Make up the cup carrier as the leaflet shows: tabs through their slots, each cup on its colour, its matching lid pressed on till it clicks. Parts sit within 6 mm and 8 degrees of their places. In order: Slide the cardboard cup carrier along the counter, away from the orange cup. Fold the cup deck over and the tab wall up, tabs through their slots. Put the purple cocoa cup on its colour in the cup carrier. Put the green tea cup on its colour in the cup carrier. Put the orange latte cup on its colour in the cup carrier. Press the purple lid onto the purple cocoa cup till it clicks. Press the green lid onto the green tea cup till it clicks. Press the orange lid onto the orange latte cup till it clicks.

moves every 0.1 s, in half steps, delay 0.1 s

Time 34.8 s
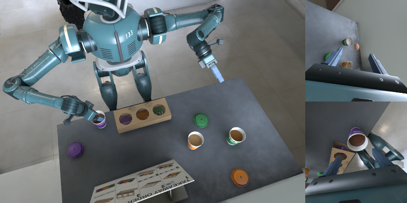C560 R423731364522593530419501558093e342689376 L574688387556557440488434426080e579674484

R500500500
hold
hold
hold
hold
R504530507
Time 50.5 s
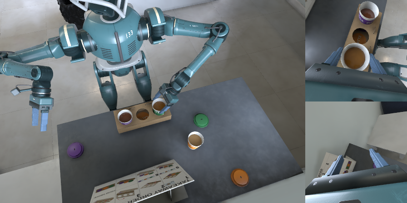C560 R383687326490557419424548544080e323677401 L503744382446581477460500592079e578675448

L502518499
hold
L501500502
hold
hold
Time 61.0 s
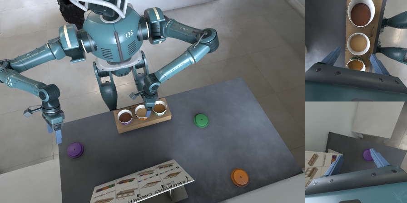C560 R389716325490585448430531564084e330679389 L490737377485598491484507598090e558654418

R511604501551508488500 L603446507477494475497e541468582
R512600507548508487500 L604446509477494475500
R513590509544506488500 L606444511476494473497
R510574508537504490500 L605444513478492473500
R505544505521504494500 L601442514478492473500
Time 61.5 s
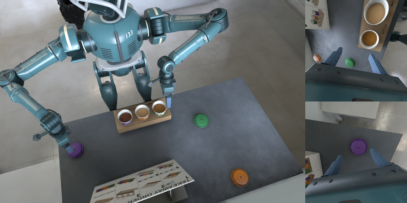C560 R392742326497599490437506577084e337684380 L517722379507595470483531594081e569648441

R501516502508502498500 L600438517478494473500
L598434519478494473500e527536586
L596432518480492472500
R500498500 L597434515480492472500
L599434513480494472500
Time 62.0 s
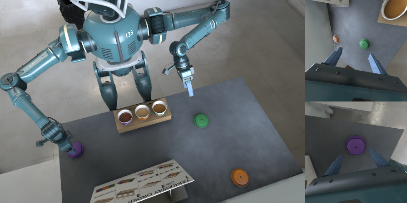C560 R393748326500600500438500578084e340686378 L543705383530583453488553584081e577654464

L603436514480494470500
L601440514480494472500
L592456512481494474500
L578470512484494479500
L547486506492496486500
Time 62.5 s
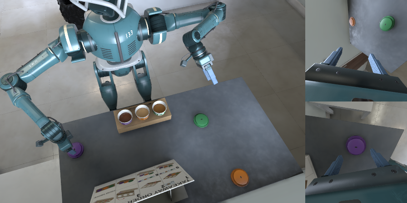C560 R393747326500600500438500578084e340686378 L568690386551563441499569573081e579669481

L517494502
hold
hold
R501530502 L500500500
R499560502
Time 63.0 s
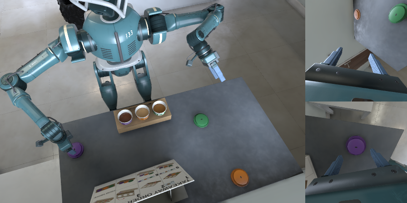C560 R393747326500600500438500578084e340686378 L574688387556557440502571570081e579673484

R499576502
R500568500
R500556500
R500540500
R500520500
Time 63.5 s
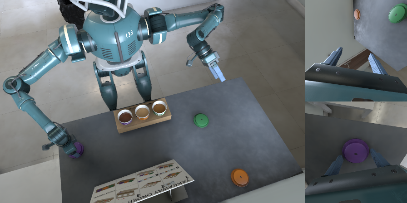C560 R393764326500600500438500578084e341691377 L574688387556557440502571570081e579673484

R500506500
hold
R500500500500500500497
hold
hold
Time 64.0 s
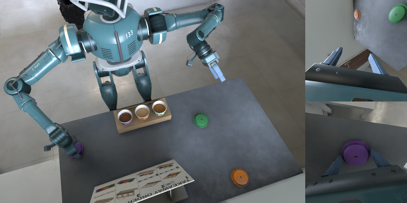C560 R393766326500600500438500578082e341692377 L574688387556557440502571570081e579673484

R500500500500500500497
hold
R500500500500500500497
hold
R500500500500500500497
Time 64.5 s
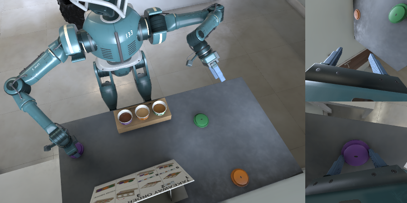C560 R393766326500600500438500578075e341692377 L574688387556557440502571570081e579673484

hold
hold
R500496500
R500472500
R500448500
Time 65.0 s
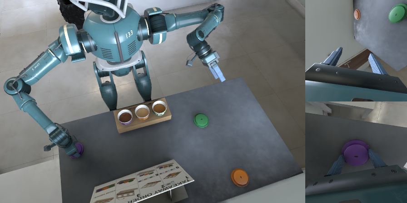C560 R393766326500600500438500578073e341692377 L574688387556557440502571570081e579673484

R500458500
R500484500
hold
hold
R525480514
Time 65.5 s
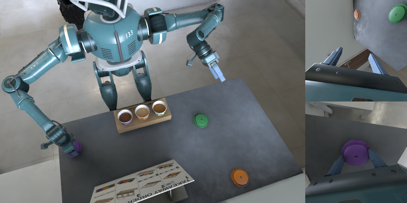C560 R393759326500600500438500578073e340690378 L574688387556557440502571570081e579673484

R551460528
R572452538
R582456544
R587458545e537492467
R589458546
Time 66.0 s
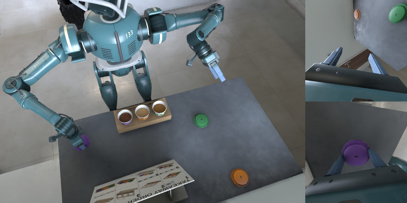C560 R406750334500600500438500578073e344689375 L574688387556557440502571570081e579673484

R588462549
R587466553
R583466556
R584466558
R585468560500500500500
